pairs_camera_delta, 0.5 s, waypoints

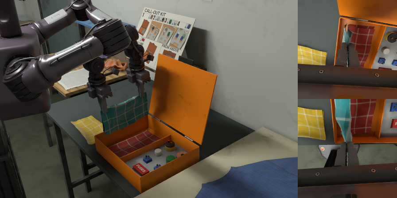R -186 44 1375, 13 86 49, 64 31 -70, 2. L -34 -23 1489, 13 85 50, 65 31 -70, 2. Base. Camera 1646, -6 -89 -45

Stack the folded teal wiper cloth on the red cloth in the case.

R: position x=+62 y=+82 z=-51 rotation rx=+2.4 ry=+4.8 rz=+0.0 grip=-2 | L: position x=+72 y=+87 z=-63 rotation rx=+2.7 ry=+5.0 rz=-0.5 grip=-2 | base forward=+0 left=+0 turn_left=+0.0
